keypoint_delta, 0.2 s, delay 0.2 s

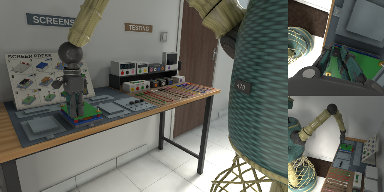R -272 285 704, 0 100 -1, -66 1 75, 21. Base. Camera 349, 1 29 96, 100 -3 0

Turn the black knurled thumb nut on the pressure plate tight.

R501499498482501517516500490 B500500500
